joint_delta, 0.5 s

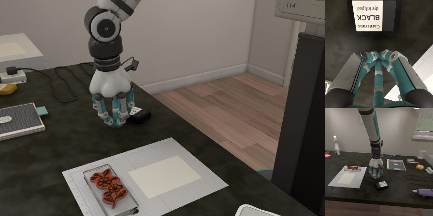R joints 16 64 75 -4 45 -71, 648 -179 32, -8 -3 -100, 52 85 -7, 8, tips 0 -14 147, 13 -4 148, 8 10 148, -7 8 148, -14 -5 147. Torso joints 716. Camera 958 495 428, -50 -74 -44, -83 56 0

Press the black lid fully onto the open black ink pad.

R528446582527457616542t500479500i521493498m512518499r487520499l481494500
